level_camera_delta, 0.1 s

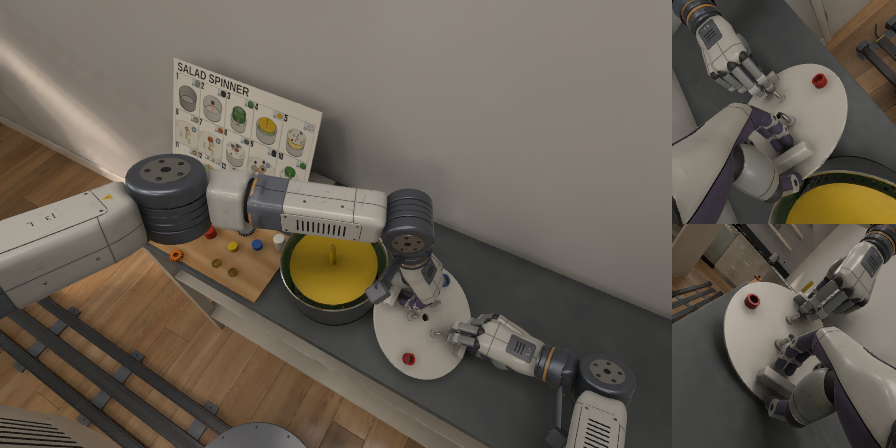R 234 720 196, -36 86 35, -77 -49 41, 34, tips 15 22 124, 24 72 125, 6 71 125, -10 40 66, -22 39 59. L 99 633 270, -34 90 27, -79 -43 43, 34, tips 15 -22 124, 24 -71 125, 6 -71 125, -10 -40 66, -21 -39 60. Base. Camera 753, -2 83 55, 100 2 0

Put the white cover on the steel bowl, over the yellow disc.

R500500500500500500490t500505500i500495500m500495500r500500500l500500500 L500500500500500500490t500495500i500505500m500505500r500500500l500500500 B500500500
